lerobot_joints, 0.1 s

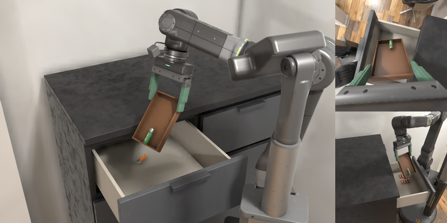R joints -76 0 76 17 99 105, 136 325 311, -27 13 -95, 43 90 0, 100. Torso joints 519. Camera -800 39 841, 83 25 -50, 28 -96 -1
{"j1.pos": -76.1, "j2.pos": 0.4, "j3.pos": 76.0, "j4.pos": 17.4, "j5.pos": 99.4, "j6.pos": 105.1, "grip.pos": 90, "t1.pos": 519.2}

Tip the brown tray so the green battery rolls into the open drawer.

{"j1.pos": -85.4, "j2.pos": 1.4, "j3.pos": 78.8, "j4.pos": 8.2, "j5.pos": 96.8, "j6.pos": 111.7, "grip.pos": 78, "t1.pos": 519.2}
